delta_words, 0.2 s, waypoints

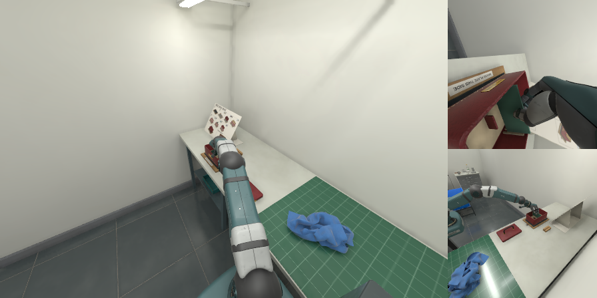R -45 637 918, 34 83 44, -67 -12 74, 0, tips 16 40 123, 24 52 125, 7 51 125. Base. Head -33 35. Camera 733, 0 57 82, 100 0 0

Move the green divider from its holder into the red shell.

R left 1 down 13 tipaway 0t506539476i493477487m498479486 B500500500
